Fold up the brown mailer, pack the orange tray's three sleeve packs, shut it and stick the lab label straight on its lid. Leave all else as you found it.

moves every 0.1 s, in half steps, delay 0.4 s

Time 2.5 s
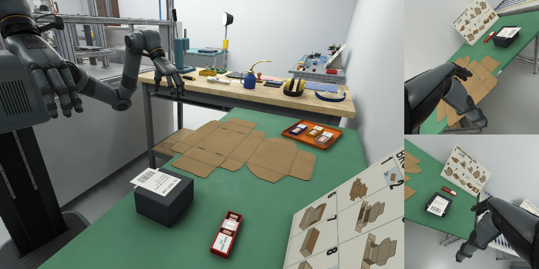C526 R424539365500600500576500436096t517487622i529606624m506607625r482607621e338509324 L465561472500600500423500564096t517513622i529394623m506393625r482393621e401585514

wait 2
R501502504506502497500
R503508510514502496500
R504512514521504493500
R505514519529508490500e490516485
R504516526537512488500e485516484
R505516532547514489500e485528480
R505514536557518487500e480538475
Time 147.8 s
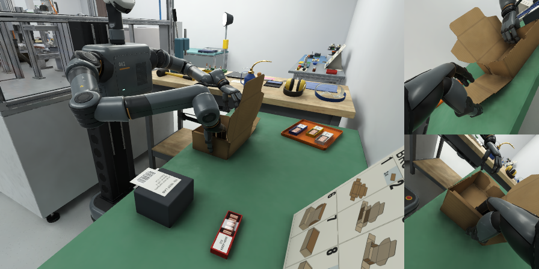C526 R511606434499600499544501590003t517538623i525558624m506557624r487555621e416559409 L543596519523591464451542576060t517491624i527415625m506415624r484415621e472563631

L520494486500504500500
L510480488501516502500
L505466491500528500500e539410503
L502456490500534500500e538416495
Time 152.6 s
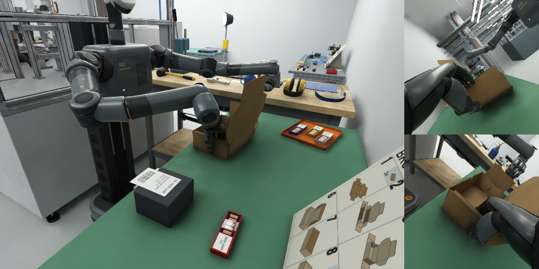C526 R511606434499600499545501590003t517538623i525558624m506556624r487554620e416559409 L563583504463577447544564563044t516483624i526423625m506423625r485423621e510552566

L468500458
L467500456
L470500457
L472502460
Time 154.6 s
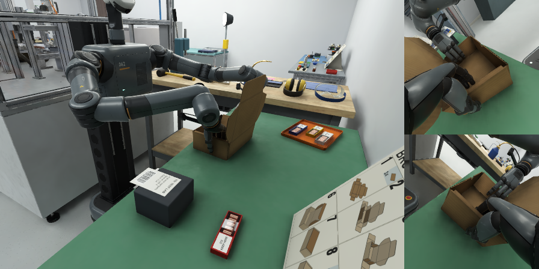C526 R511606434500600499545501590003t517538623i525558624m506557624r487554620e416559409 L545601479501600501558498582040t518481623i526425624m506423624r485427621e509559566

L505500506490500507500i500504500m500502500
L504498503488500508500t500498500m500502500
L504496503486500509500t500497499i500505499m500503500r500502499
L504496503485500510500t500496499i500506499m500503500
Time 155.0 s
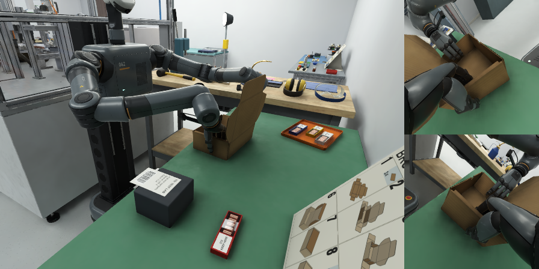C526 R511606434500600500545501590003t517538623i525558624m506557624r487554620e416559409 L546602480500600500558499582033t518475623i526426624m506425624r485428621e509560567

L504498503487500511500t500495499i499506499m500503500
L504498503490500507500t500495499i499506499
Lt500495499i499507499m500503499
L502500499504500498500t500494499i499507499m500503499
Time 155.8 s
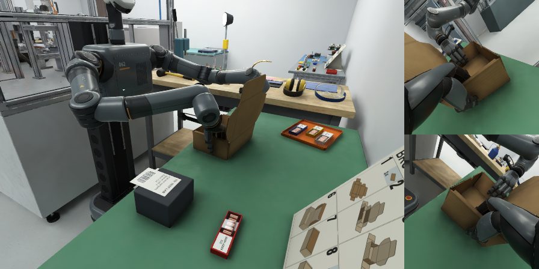C526 R511606434500600499544501590003t517538623i525558624m506557624r487554620e416559409 L547602481490599486557517580022t518469622i526431624m506430624r485430620e507563569

Lt501487496i499509498m500504499r500501500
Lt501486496i499510498
Lt502484495m500504499r500501500
Lt502483494i499511497m500505499r500501500
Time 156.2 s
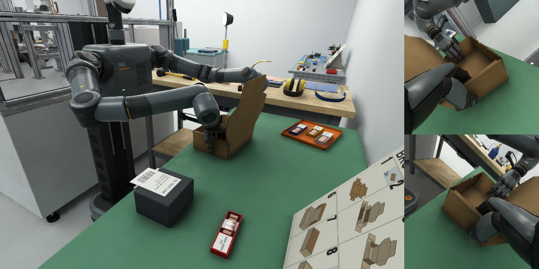C526 R511606434500600499545501590003t517538623i525558624m506557624r487554621e416559409 L547602481499600498558502582017t517467622i525434624m506434624r485431620e508561567

Rt501517494i499489496m500497499r500498499 Lt502482494i499512497r500502500
Rt500499500i500499500m500499500r500499500 Lt502481493i499513496m500505499
Ri500501500m500501500r500501500 Lt503480492m500506498r500502500
Rt500499500i500502500m500502500r500502500 Lt503478492i499514496r500502500
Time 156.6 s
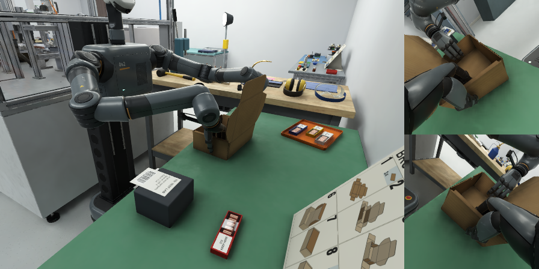C526 R511606434500600499545501590003t517538623i525558624m506557624r487554621e416559409 L547602481500600500558500582016t517467622i525435624m506434624r485432620e508560567

Rt500499500i500502500m500503500r500503500
R499504498t500498500i500502500m500503500r500503500 Lt503477491i499514496r500502500
Rt500491500i501508500m500508500r499511500 L499502498t503476490i499515495m500507498r500502500
Rt500489500i501509500m500508500r499509500
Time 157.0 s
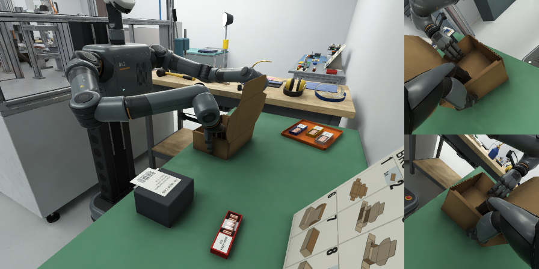C526 R511606434500600499544501590007t517535623i525560625m506558624r487555621e416559409 L547602481499600500558500582014t517466622i525436624m506435624r486434620e508560567

Rt500493500i500505500r499509500 Lt504476489i499515494m500507498r500502500
Lt504478490i499514495m500506498r500503500
Ri500499500 Lt504478490i499515494m500507498
Lt504477489i499516494r500503499
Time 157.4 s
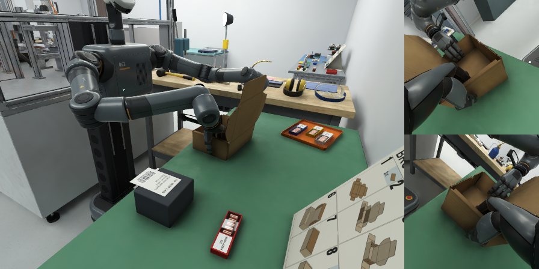C526 R511607434499600499544501590018t517530623i525566625m506564624r486562621e416559409 L547602481499600500558500582009t517463622i525438624m506437623r486436620e508560567

R500498500
R500494500 Lt505475487i499518493m500508497r500503499
R500476500 Lt505474487m500509497
R500450500 Lt505473486i498519493
R498430501
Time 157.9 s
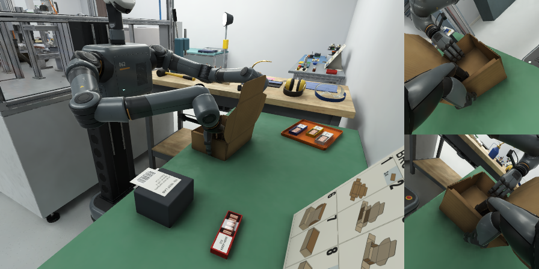C526 R511607434499600499544501590027t517525623i525568625m506568624r485568621e416559409 L546603481500600500558500582004t517460621i525440624m506439623r486438620e508561567

R498418501e507460492
R503426514504504498500t500504500i500496499m500497500r500496500 Le502494504
R506450539508510494500t501508499i500494499m500498500
R510464562514514489500t500501500i500498500r500499500
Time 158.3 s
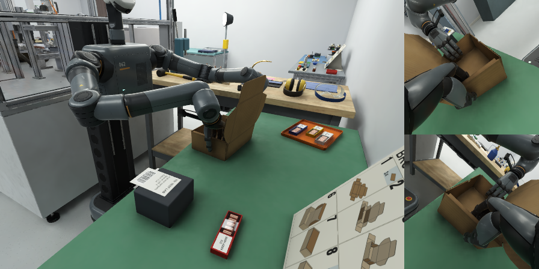C526 R511601434499600499544501590027t517525623i525568625m506568624r485568621e416557409 L546602481499600500558500581004t517460621i525440624m506440624r486439620e508560567

R513464578519518484500t500502500i500497500m500495500r500496500
R515470586523522482500t499501501i500497500r500496500
R520478591523522482500t500502501i500496500m500495500r500496500
R524494591523522482500t500503500i500496500m500495500r500495500
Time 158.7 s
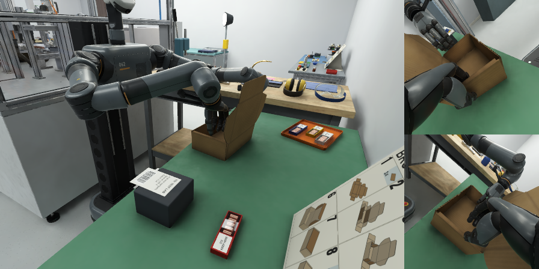C526 R512586438502600502548497588021t517529623i525565624m506566624r486566621e416551407 L546602481499600500558500581003t517460621i525441624m506440624r486439620e509560567

R530506590523522482500t500505500i500496500m500495500
R534516588522522481500t500505500i500496500m500495500r500495500
R535524590522522481500t500504500i500496500m500495500r500495500
R532526584521520483500t500505500i500496500m500495500r500495500
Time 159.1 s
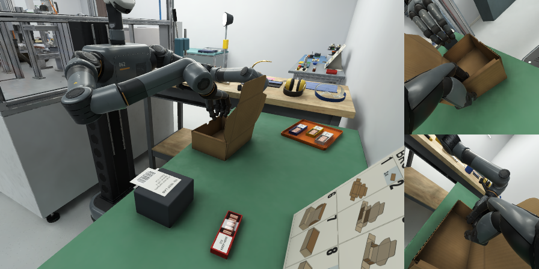C526 R517579456516598515559478578014t517531624i525561624m506561624r486562621e413556407 L546602481499600500558500582003t517460621i525441624m506440624r486439620e509560567

R528524571517516485500t500505500i500496500r500495500
R521518548512512488500t500505500i500496500
R510508522t500503499i500498499
R502504504t502514495i499492497m500495498
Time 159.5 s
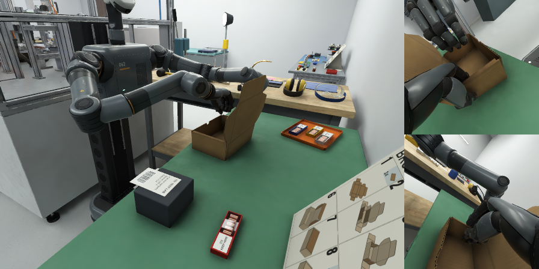C526 R525582477532591527567458561004t517536624i524557624m506555625r487556621e415565411 L546602481499600500558500582003t517460621i525441624m506440624r486439620e509560567

Rt503526488i499485494m500492496 Lt506472486
Rt505534481i498480490m500489494
hold
R499502498t506530483
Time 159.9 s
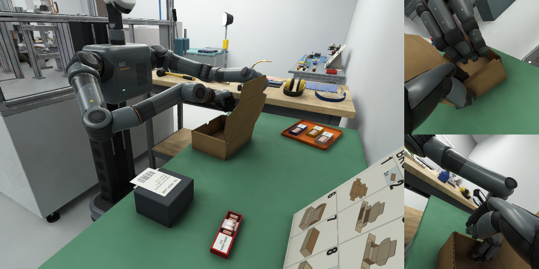C526 R529585488542585531568448551000t517540624i524553625m506552625r487551621e417575418 L546602481499600500558500582003t517460621i525441624m506440624r486439620e509560567

R499514494500502500500
R498528492
R499530494500502500500
R500524496
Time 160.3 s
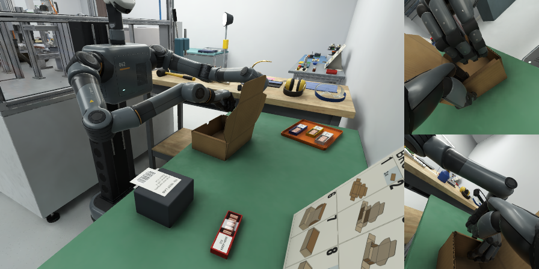C526 R529585488542585531568448551000t515546622i524552624m506550624r487551621e417576418 L547602481499600500558500581003t517460621i525441624m506440624r486439620e509560567

R499522498 L500504500
R497522499 L500506500
R499526498 L500510500
R500530500t505525487i499483492m500491496r500496500 L500514500
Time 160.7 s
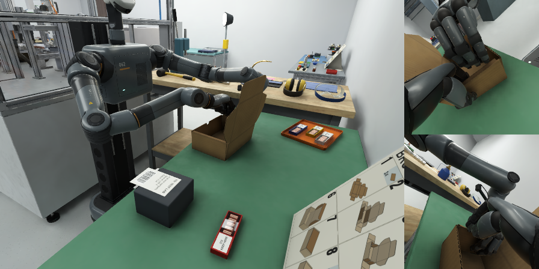C526 R529591486542585530569448550000t515546622i524551624m506550624r487551621e415578418 L547602481499600500558500581003t517460621i525441624m506440624r486439620e509560567

R500534500t504520490i499485493m500492496 L500518500
R502538499t504515493i499487495m500493497 L500520500t505479490i499514494m500507497
Rt503510496i499489496m500494498 Lt502492497i500505498m500502499r500501500
Rt502505498i499492497m500496498 Lt500500501i500502500m500500501r500499501
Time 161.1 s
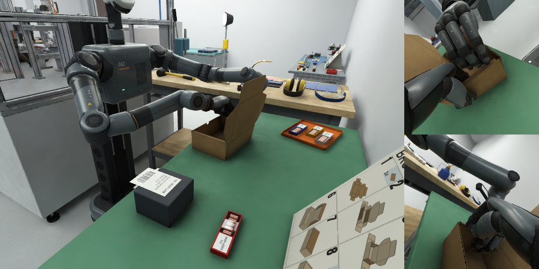C526 R529592486544584531568446550000t516547621i524553624m506550624r487551621e414579418 L546603481500600500558500582003t517460621i525441624m506440624r486439620e509560567

Rt501500500i499494498m500498499 L502520499t502485495i499509497m500504499r500501500
L502520499t504471487i499516494m500508497r500503499
Lt505467483i499518492m500509496r500504499
Rt500502499 L501514497
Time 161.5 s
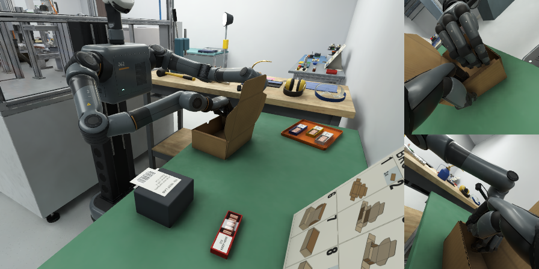C526 R528592486545584532568445549000t517546622i524555625m506550625r487547621e413579418 L546603481500600499558500582005t517462621i525441624m506440624r486439620e509560567

Lr500503499
Lt506468483r500503499
hold
hold
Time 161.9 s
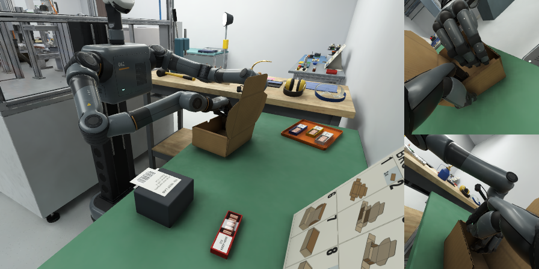C526 R528593486545584532567445549000t518544622i524558626m506550625r487547621e413579418 L546604481500600500558500582004t516461622i525442624m506441624r486440620e508561567

R504514500 L503510496
R504494500 L503506496t505475489i499514495m500506498r500502499
R504472503e514478491 L502502499t501491497i500505498m500502499r500501500
R501452502t500504499m500499499r500504500 L502498499t500501500i500500499m500500499r500500499
R494444492499500503500t500505499i500494498 L500496500t500502500i500499500m500499500r500499500
